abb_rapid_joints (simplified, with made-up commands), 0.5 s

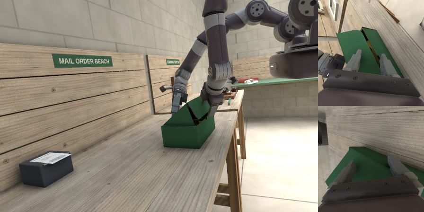R joints -8 54 38 49 -122 -44 -58, 560 12 112, 9 61 -79, 37 -75 -54, 94. L joints -9 24 56 101 -50 -47 93, 398 8 137, 36 -63 -69, -40 56 -72, 55. Torso joints 862. Base. Camera 213 885 301, 43 -89 -15, -90 -41 -13
T_ROB_R: MoveAbsJ [-7.8,54.0,38.0,49.1,-121.8,-43.9,-57.9], v10, fine, tool0;
T_ROB_R: g_MoveTo 94.0;
T_ROB_L: MoveAbsJ [-9.0,24.4,55.6,100.9,-50.3,-46.9,92.8], v10, fine, tool0;
T_ROB_L: g_MoveTo 55.3;
Set_torso [861.8];
Set_base [0.0,0.0,0.0];

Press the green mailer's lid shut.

T_ROB_R: MoveAbsJ [-8.4,53.3,38.9,49.4,-121.7,-43.5,-59.7], v20, fine, tool0;
T_ROB_L: MoveAbsJ [-8.6,26.4,54.5,99.9,-51.1,-46.0,95.5], v20, fine, tool0;
T_ROB_L: g_MoveTo 55.4;
Set_base [-0.1,0.0,0.0];
